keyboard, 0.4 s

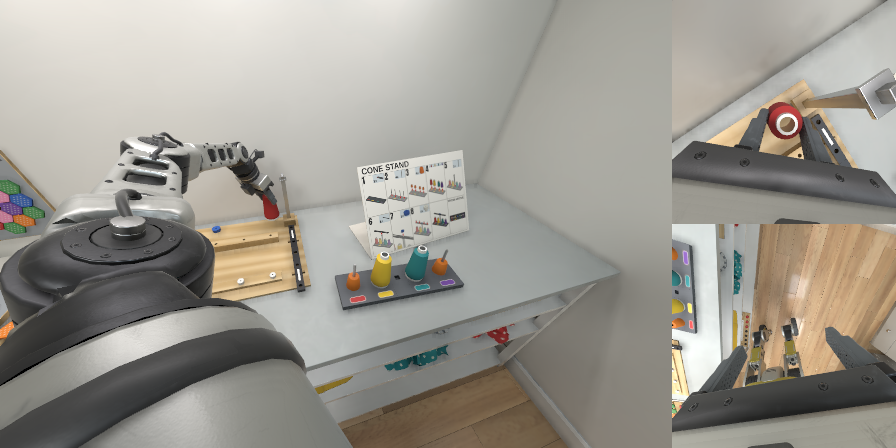R 352 161 16, 0 100 0, 65 0 -76, 110. L -245 426 692, 21 92 35, 86 0 -51, 43. Base. Head 49 38. Camera 553, 0 62 79, 100 0 0

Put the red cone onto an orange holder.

L> r94 q5 x6
